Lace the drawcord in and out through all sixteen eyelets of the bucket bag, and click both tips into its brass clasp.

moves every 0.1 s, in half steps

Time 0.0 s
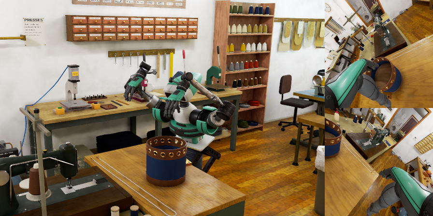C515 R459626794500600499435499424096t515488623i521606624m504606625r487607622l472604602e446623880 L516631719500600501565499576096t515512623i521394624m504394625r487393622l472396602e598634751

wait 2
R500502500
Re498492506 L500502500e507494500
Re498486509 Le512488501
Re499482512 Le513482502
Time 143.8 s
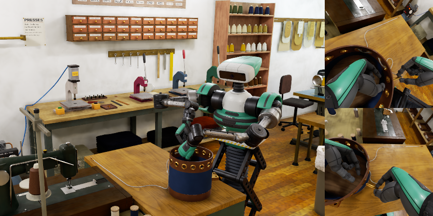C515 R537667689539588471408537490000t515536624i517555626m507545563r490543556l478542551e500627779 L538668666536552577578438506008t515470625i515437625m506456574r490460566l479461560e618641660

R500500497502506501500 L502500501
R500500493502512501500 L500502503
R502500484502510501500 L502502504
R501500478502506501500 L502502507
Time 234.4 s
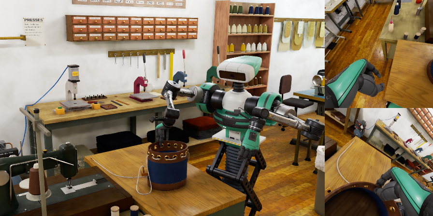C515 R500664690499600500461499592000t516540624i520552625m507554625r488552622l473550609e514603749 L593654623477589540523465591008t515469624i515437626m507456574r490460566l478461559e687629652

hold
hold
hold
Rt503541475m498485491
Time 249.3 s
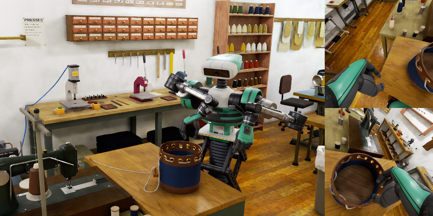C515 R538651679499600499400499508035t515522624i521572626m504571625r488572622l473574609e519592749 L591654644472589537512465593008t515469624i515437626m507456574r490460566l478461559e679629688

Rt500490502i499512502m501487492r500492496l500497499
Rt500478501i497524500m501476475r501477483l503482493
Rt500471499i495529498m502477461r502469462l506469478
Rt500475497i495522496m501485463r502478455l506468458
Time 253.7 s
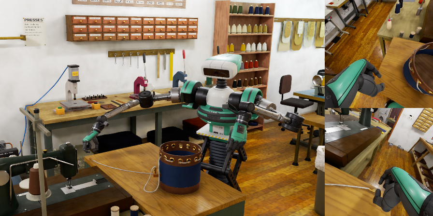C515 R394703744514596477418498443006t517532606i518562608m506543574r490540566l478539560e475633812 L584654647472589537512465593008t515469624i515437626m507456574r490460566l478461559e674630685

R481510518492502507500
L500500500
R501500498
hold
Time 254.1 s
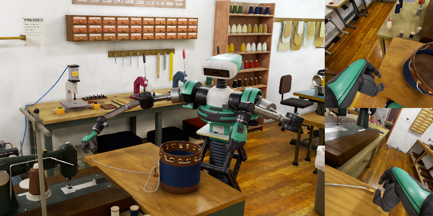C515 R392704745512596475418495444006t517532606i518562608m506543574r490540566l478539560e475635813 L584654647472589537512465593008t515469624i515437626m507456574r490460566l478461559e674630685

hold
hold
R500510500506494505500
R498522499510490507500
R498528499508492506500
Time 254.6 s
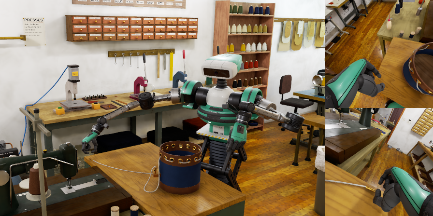C515 R392706746510597479420495440006t517532606i518562608m506543574r490540566l478539560e475636811 L584654647472589537512465593008t515469624i515437626m507456574r490460566l478461559e674630685

R500530500505496506500
R499530502
R500526500
R500516500
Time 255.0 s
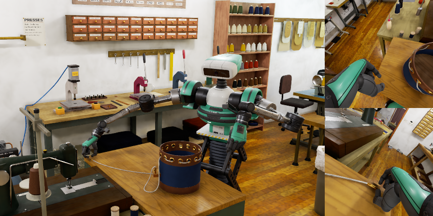C515 R392713746508598481421494439006t517532606i518562608m506543574r490540566l478539560e476639808 L584654647472589537512465593008t515469624i515437626m507456574r490460566l478461559e674630685

hold
hold
hold
R502500501
hold
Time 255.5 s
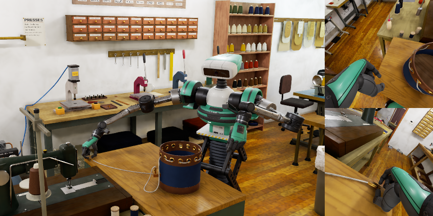C515 R392713746508598481421494439006t517532606i518562608m506543574r490540566l478539560e476640808 L584654647472589537512465593008t515469624i515437626m507456574r490460566l478461559e674630685

R500502500
R500502500
R501502498
R500502500
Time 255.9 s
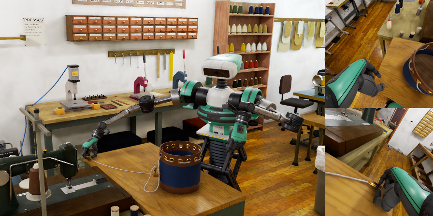C515 R392714746508598481421494439006t517532606i518562608m506543574r490540566l478539560e476640808 L584654647472589537512465593008t515469624i515437626m507456574r490460566l478461559e674630685

hold
hold
hold
Rt500505500i500495500
hold
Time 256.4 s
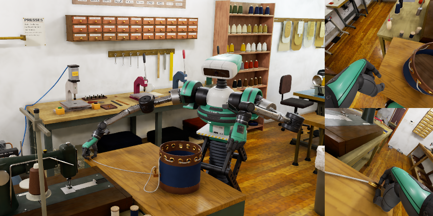C515 R392714746508598481421494439003t517534606i518560608m506543574r490540566l478539560e476640807 L584654647472589537512465593008t515469624i515437626m507456574r490460566l478461559e674630685

Ri500495500
Ri501495500
Rt500501500i501495500
Rt500498500i500499500
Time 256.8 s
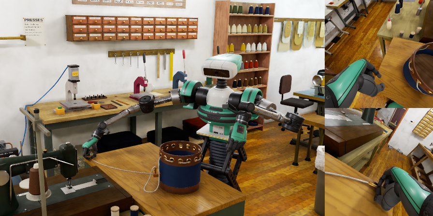C515 R392714746508598481421494439000t517536607i519555609m506543574r490540566l478539560e476640807 L584654647472589537512465593008t515469624i515437626m507456574r490460566l478461559e674630685

Rt500500498i500498498r500500499l501500499
R502502501t501503497i501497497m500500497r500500497l501500497
R500502500t501505497i501494497
R500502500m500500497r500500497
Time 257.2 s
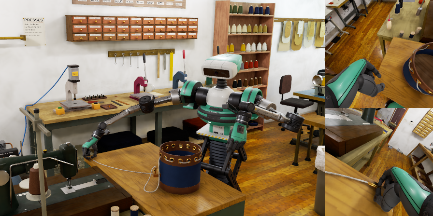C515 R392714746508598481421494439000t518535606i519555608m506543571r490540563l479539557e476640807 L584654647472589537512465593008t515469624i515437626m507456574r490460566l478461559e674630685

Rt500505498m500500497r500500497l501500497
R500504500i501495498m500500497
Rm500500497r500500497
Rm500500497r500500497l500500498
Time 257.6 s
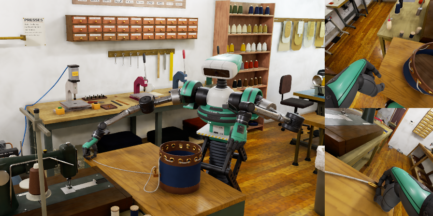C515 R392715746508598481421494439000t518536606i519554608m506543568r490540560l479539555e476641807 L584654647472589537512465593008t515469624i515437626m507456574r490460566l478461559e674630685

hold
Rm500500497r500501497l500500498
hold
hold
R500488500m500501498r499501499l500501499
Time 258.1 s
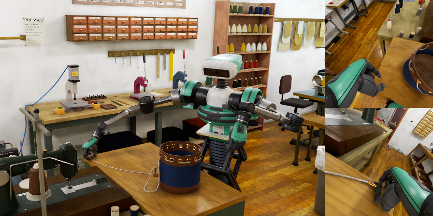C515 R392715746508598481421494439000t518536606i519554608m506543565r491541557l479539552e476641807 L584654647472589537512465593008t515469624i515437626m507456574r490460566l478461559e674630685

R500476500
R500468500
R502466501m500501499r500501499l500501499
R502466501
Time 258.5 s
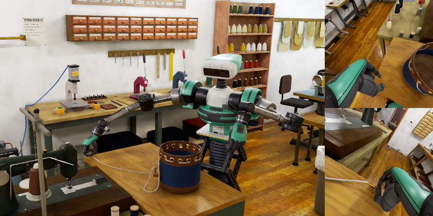C515 R392709746507598481421494439000t518536606i519554608m506545563r490542557l478540552e475637810 L584654647472589537512465593008t515469624i515437626m507456574r490460566l478461559e674630685

R504468498500496497500
R524470488499488494500 L500498503502496501500
R551474476499478492500 L500496503505490504500
R578470464497468488500 L501494506508486506500
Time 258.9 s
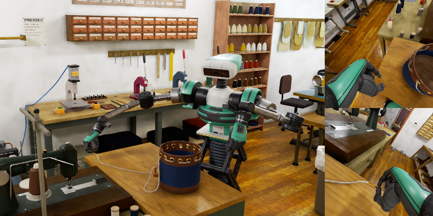C515 R395704744511598482425496434000t518536606i519554608m506545562r490542556l478541551e475634815 L584654647471588537510465593008t515469624i515437626m507456574r490460566l478461559e675630685

R598464457495460484500 L500492507511484506500
R606460453492456481500 L498490509511482506500
R609460452490456483500e501486516 L497490508511482506500
R611462453490456483500e502486511 L497490508512484507500
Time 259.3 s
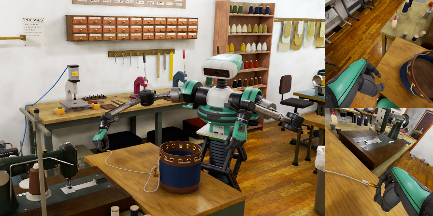C515 R419695734528594483450500414000t518536606i519554608m506545562r490542556l478541551e475631820 L583652649461584539499457590008t515469624i515437626m507456574r490460566l478461559e675630685

R612460455488456483500 L496490509512484507500
R614460456488456483500 L496490509510482507500
R614458459486458485500 L494488508510482507500
R615460461486458485500 L494488508512484507500
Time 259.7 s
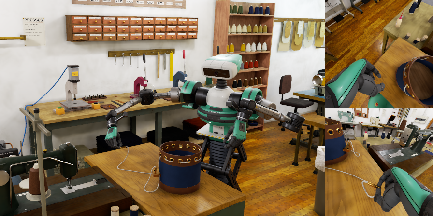C515 R444686725543589487479496402000t518536606i519554608m506545562r490542556l478541551e475630821 L581649650452578540491450586008t515469624i515437626m507456574r490460566l478461559e675630685

R616460463486460485500 L496488509512484507500
R616460463485462486500e498500489 L496490509511484506500
R617460465484464488500e498500489 L496490509511484506500
R617458465481466488500e498500489 L494490508511484506500
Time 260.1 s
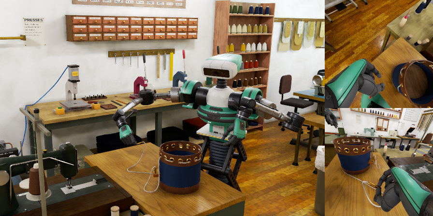C515 R468678717553584492506486401000t518536606i519554608m506545562r490542556l478541551e475630820 L580647652444572540483442580008t515469624i515437626m507456574r490460566l478461559e675630685

R618460467481468488500e498504486 L496490509511484506500
R617458468482472491500e498504486 L494488508511484506500
R616458470480474493500e499504484 L494488508511484506500
R616458470479476494500 L496490509511484506500
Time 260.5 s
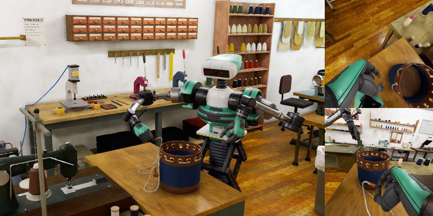C515 R494669710560580493526472407000t518536606i519554608m506545562r490542556l478541551e475631817 L578644654436567538476435573008t515469624i515437626m507456574r490460566l478461559e675630685

R616458470478480496500 L496490509511484506500
R616458470475482496500 L494490508514484505500
R614458466474482495500 L493488510514484505500
R611460459474482495500e501512453 L494488508511484506500
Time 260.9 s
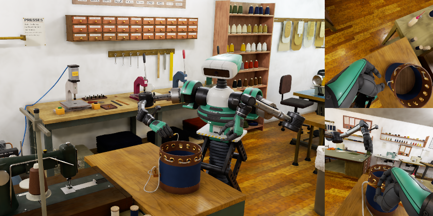C515 R519660704563577488538456418000t518536606i519554608m506545562r490542556l478541551e475634811 L577642656429560536471428563008t515469624i515437626m507456574r490460566l478461559e675629685

R609458452472484497500 L494488508511484506500
R605458444472486497500t501504499i501495497r500501500l500501500e511530433 L494488508512484507500
R598458437471486495500 L493488510512484507500
R590460425471488498500 L493490510512484504500
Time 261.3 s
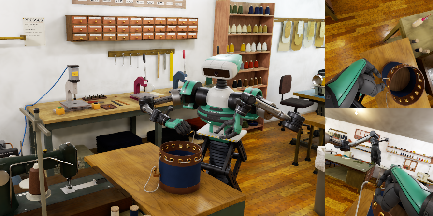C515 R541651692567572481545440434000t518536606i519554608m506545562r490543556l478542551e477639796 L575639657422554531467422553008t515469624i515437626m507456574r490460566l478461559e675629685

R578462414471492498500 L493490510512484504500
R567462402473494499500e543514397 L494488508514484505500
R556464397473496499500e551504396 L494488508514484505500
R546462397474498501500e562510402 L494488508511486506500
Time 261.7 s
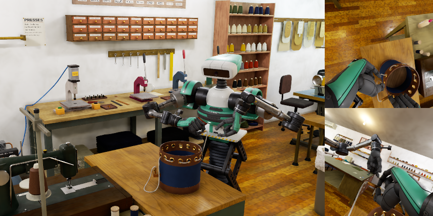C515 R555644674569568473549430448000t518536606i520554608m506545562r490543556l478542551e486642774 L573637659417550527464417543008t515469624i515437626m507456574r490460566l478461559e674629685

R537466405477500500500e568516414 L494490508509488504500
R524480433484500501500 L490496507508490503500
R512490461490502500500 L482502507
R499494484 L476508509
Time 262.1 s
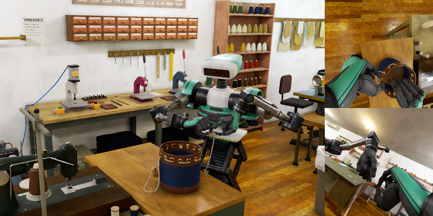C515 R562638657569563465550423459000t518536606i520554608m506545562r490543556l478542551e497644760 L571636660414546523463413534008t515469624i515437626m507456574r490460566l478461559e673630684

L473512509
R497500500 L482508507
hold
hold
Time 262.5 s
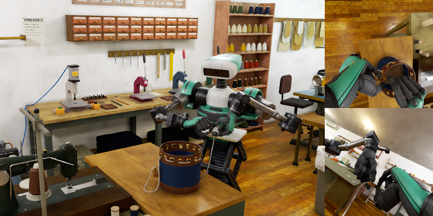C515 R562638656569563463549423460000t518536606i520554608m506545562r490543556l478542551e497644760 L567638661414546523463413534008t515469624i515437626m507456574r490460566l478461559e671631683

hold
L500500500
hold
hold
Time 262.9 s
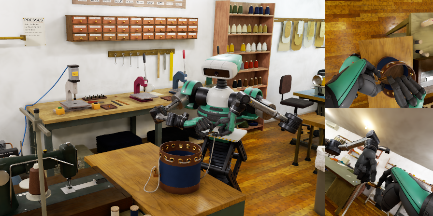C515 R562638655569563463549423460000t518536606i520554608m506545562r490543556l478542551e497644760 L567638661414546523463413534008t515469624i515437626m507456574r490460566l478461559e671631683

hold
L502500501t501495500i501506500
L503500502
L503500502t500495500i501507500
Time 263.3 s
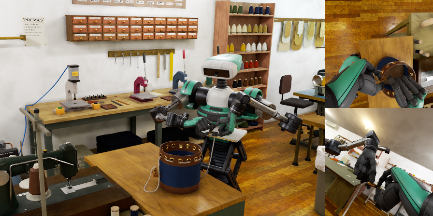C515 R562638655569563463549423460000t518536606i520554608m506545562r490543556l478542551e497644760 L567638661414546523463413534005t515467624i515439626m507456574r490460566l478461559e671631683

Lt500495500i501507500
hold
Lt500498499i500504498
Lt500494498i501508497m500500499r500500499l501500499
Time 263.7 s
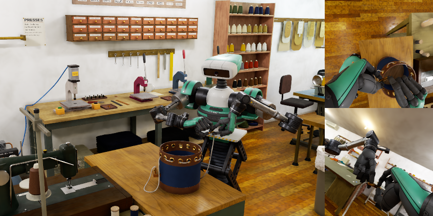C515 R562638656569563463549423460000t518536606i520554608m506545562r490543556l478542551e497644760 L568638661414546523463413534000t515464625i516444627m507456574r490460566l478461559e671631683

Lt501490496i502511495m500500497r500500497l501500497
hold
Lt501489497i502511496m500500497r500500497
Lm500500497r500500497l501500498
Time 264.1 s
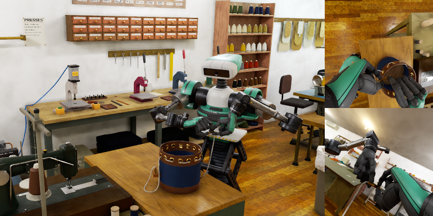C515 R562638656569563463549423460000t518536606i520554608m506545562r490543556l478542551e497644760 L568638661414546523463413534000t515464624i516445626m507456571r490460563l479461557e671631683

Lm500500497l501499498
Rt500503499i500496498 Li502512496m500500497r500500497l500499498
Rt500501499i500499499 Lm500500497r500500497l500500498
Rt500499500i500501500
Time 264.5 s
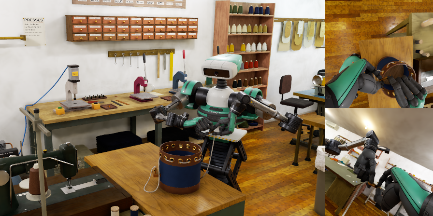C515 R562638656569563463549423460000t518535606i519554608m506545562r490543556l478542551e497644760 L568638661414546523463413534000t515463624i516444626m507456567r490460560l479460554e671631683

Rt500499500 Lm500500497r500499497l500499498
Rt500498500i500502500
Rt500497500i500503500
Rt500494500i499508500m500499502r500499501l500499501 Lm500499498r500499499l500499499
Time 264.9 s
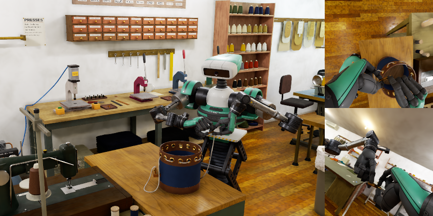C515 R562638655569563463549423460002t518534606i519556608m506545562r490543556l478542551e497644760 L568638661414546523463413534000t515463624i517444626m507456565r490459557l478459552e671631683

Rt499490500i498513500m500499505r500500503l500500503
Rm500499506r500499504l500499504
Rt499495500m500500506r500497504l501497504 Lr499499499l500500499
Rm500500506r500498506l501498505
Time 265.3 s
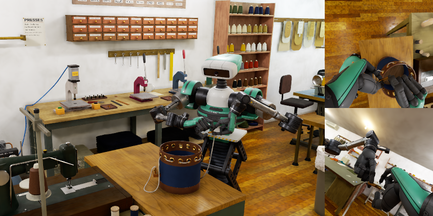C515 R562638655569563463549423460017t517524606i517569608m506544568r490541560l478540555e497644760 L568638661414546523463413534000t515463625i517445626m507455563r490459557l478458551e671631683

Rm500500505l500500503
Rm500499504l500501503
Rr500500502l500500502
R499498502m500500501l501500501
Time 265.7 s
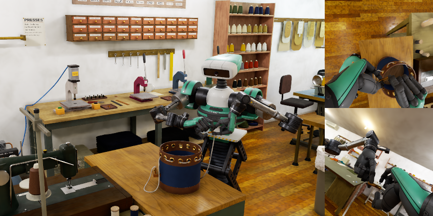C515 R562638655569563463549423460017t517524606i517569608m506543574r490540565l478540559e497644760 L568638661414546523463413534000t515463625i517445626m507455563r490458556l478458551e671631683

R492494504l501499501
R487488508r500500501
R482484507
R478482503
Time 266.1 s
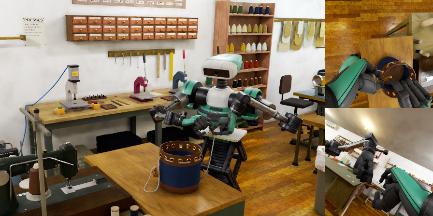C515 R560636657569563463549423460018t517524606i517569608m506544574r490540566l479539560e496643761 L568638661414546523463413534000t515463625i517445626m507455563r490458556l478458551e671631683

R467480497
R460476493
R462478491
R469484494
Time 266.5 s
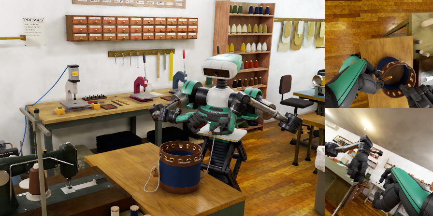C515 R551631655569563463549423460018t517524606i517569608m506544574r490540566l479539560e495641761 L568638661414546523463413534000t515463625i517445626m507455563r490458556l478458551e671631683

R484490498 Lt502490496i501511496r500499500
hold
hold
hold
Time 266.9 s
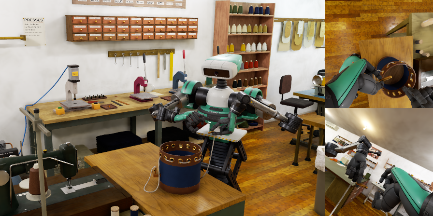C515 R550630655569563463549423460018t517524606i517569608m506544574r490540566l479539560e495640760 L568638661414546523463413534000t515464624i516445626m507455563r490457556l478458551e671631683

R500500500
hold
Rt500500502i499501502
Rt501495509i498508510
Rt500482516i497522516
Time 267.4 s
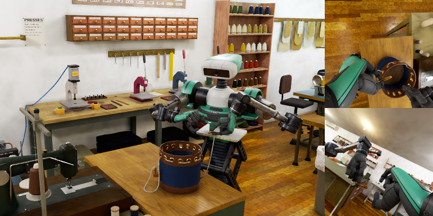C515 R550630655569563463549423460022t517522612i516574615m506544574r490540566l479539560e495640760 L568638661414546523463413534000t515464624i516445626m507455563r490457556l478458551e671631683

Rt501471515i499529513
Rt498470508i500524506
Rt499481502
Rt498492500i501507499
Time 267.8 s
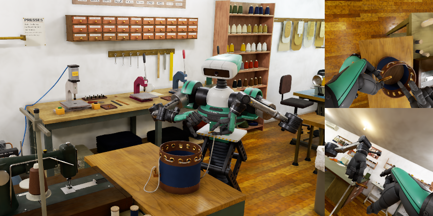C515 R550630655569563463549423460067t516491624i515602625m506544574r490540566l479539560e495640760 L568638661414546523463413534000t515464624i516445626m507455563r490457556l478458551e671631683

Rt499497499i500503499
hold
hold
hold
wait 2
